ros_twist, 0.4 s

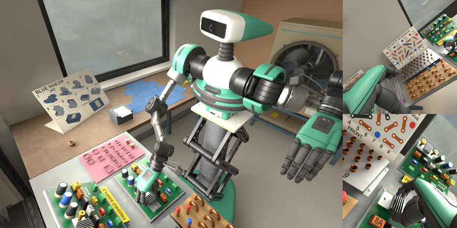R 529 61 48, 0 5 -100, 100 -1 0, 36, tips 16 20 125, 24 71 125, 6 71 125, -10 42 57, -22 42 52. L 297 420 394, 0 -1 -100, -100 0 0, 96, tips 15 12 123, 21 -106 124, 4 -106 125, -13 -107 122, -28 -104 102. Base. Camera 775 449 783, -56 -60 -57, -73 69 0

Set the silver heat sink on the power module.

right_twist: {linear: {x: 0.000, y: 0.000, z: -0.009}, angular: {x: 0.00, y: 0.00, z: 0.00}}
right_gripper: {position: 0.021}
right_thumb: {thumb_x: 0.000, thumb_y: 0.000, thumb_z: 0.000}
right_index: {index_x: 0.000, index_y: 0.000, index_z: 0.000}
right_middle: {middle_x: 0.000, middle_y: 0.000, middle_z: 0.000}
right_ring: {ring_x: 0.000, ring_y: 0.000, ring_z: 0.000}
right_little: {little_x: 0.000, little_y: 0.000, little_z: 0.000}
left_twist: {linear: {x: 0.000, y: 0.000, z: 0.000}, angular: {x: 0.00, y: 0.00, z: 0.00}}
left_gripper: {position: 0.096}
left_thumb: {thumb_x: 0.000, thumb_y: 0.000, thumb_z: 0.000}
left_index: {index_x: 0.000, index_y: 0.000, index_z: 0.000}
left_middle: {middle_x: 0.000, middle_y: 0.000, middle_z: 0.000}
left_ring: {ring_x: 0.000, ring_y: 0.000, ring_z: 0.000}
left_little: {little_x: 0.000, little_y: 0.000, little_z: 0.000}
cmd_vel: {linear: {x: 0.000, y: 0.000}, angular: {z: 0.000}}
